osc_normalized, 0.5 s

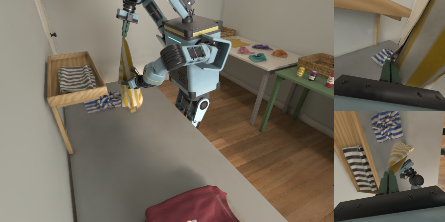R 413 -32 1341, 31 -1 -95, -95 -1 -31, 2. L 456 -15 1049, 55 -77 -31, -81 -58 1, 2. Base. Camera 715 1145 1611, -36 -75 -56, -90 44 0

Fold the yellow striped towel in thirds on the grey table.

[-0.002, -0.018, 0.022, -0.095, 0.005, 0.303, 1.00, -0.007, 0.068, 0.017, 0.038, 0.013, -0.098, 0.97, 0.000, 0.000, 0.000]
